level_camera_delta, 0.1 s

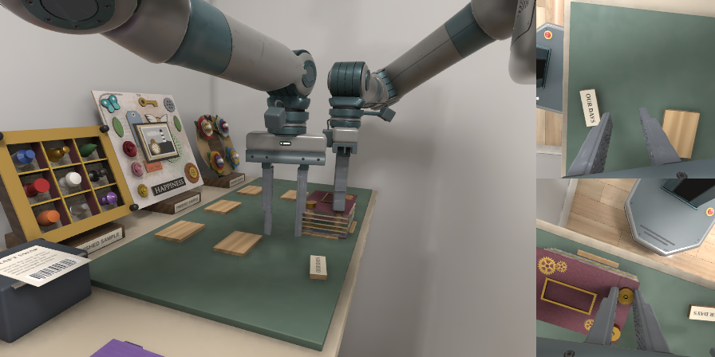R 160 207 695, 0 100 0, -18 0 -98, 22. L 32 211 550, 0 100 1, -99 0 12, 41. Base. Camera 295, 1 22 98, 100 -3 0

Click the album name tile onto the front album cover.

R502501501500577500492 L500500500 B500500500
